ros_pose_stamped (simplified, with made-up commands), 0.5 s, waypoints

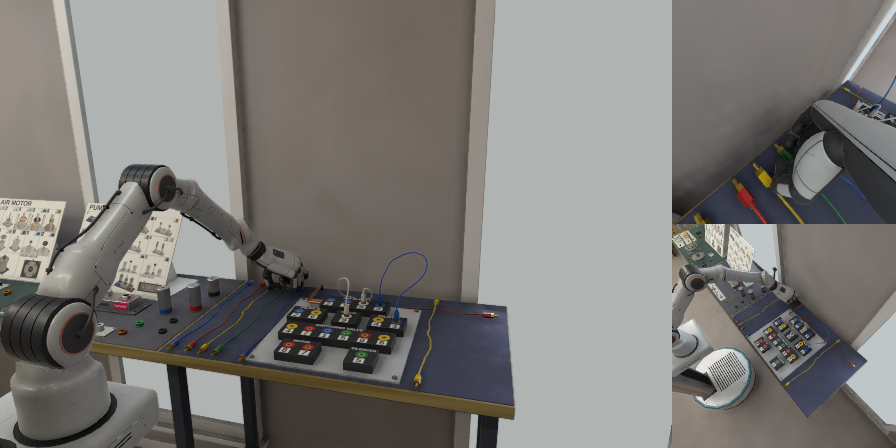R 866 -106 849, 32 9 -94, 40 -92 5, 11, tips 24 43 154, 25 90 157, 9 62 105, -14 57 94, -30 55 85. Base. Camera -541 -717 1477, 92 28 -26, 29 -96 -2
pose: {position: {x: 0.8661, y: -0.1065, z: 0.8490}, orientation: {x: -0.965, y: -0.203, z: -0.168, w: 0.012}}
gripper: {position: 0.0114}
thumb: {thumb_x: 0.0240, thumb_y: 0.0433, thumb_z: 0.1543}
index: {index_x: 0.0246, index_y: 0.0902, index_z: 0.1566}
middle: {middle_x: 0.0090, middle_y: 0.0618, middle_z: 0.1054}
ring: {ring_x: -0.0139, ring_y: 0.0566, ring_z: 0.0939}
little: {little_x: -0.0301, little_y: 0.0553, little_z: 0.0847}
base: {forward: 0.0000, left: 0.0000, turn_left: 0.000}

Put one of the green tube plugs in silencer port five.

pose: {position: {x: 0.8661, y: -0.1067, z: 0.8490}, orientation: {x: -0.965, y: -0.203, z: -0.168, w: 0.011}}
gripper: {position: 0.0033}
thumb: {thumb_x: 0.0240, thumb_y: 0.0483, thumb_z: 0.1543}
index: {index_x: 0.0253, index_y: 0.0830, index_z: 0.1567}
middle: {middle_x: 0.0088, middle_y: 0.0624, middle_z: 0.1055}
ring: {ring_x: -0.0140, ring_y: 0.0567, ring_z: 0.0940}
little: {little_x: -0.0296, little_y: 0.0553, little_z: 0.0847}
base: {forward: 0.0000, left: -0.0002, turn_left: 0.000}
